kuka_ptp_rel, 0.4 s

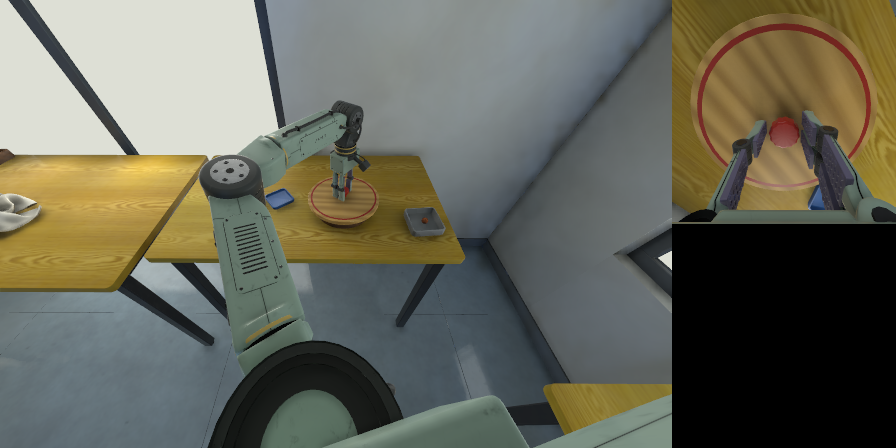R joints -18 100 94 72 -101 -90 -91, 815 -194 89, 0 0 -100, -61 79 0, 44. Torso joints 592. Base. Camera 233 -19 580, 65 -17 -74, -24 -97 0

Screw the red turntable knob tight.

PTP_REL {A1 0.07, A2 0.69, A3 1.01, A4 -0.10, A5 -0.90, A6 0.67, A7 -25.07}
GRIP(4.1)
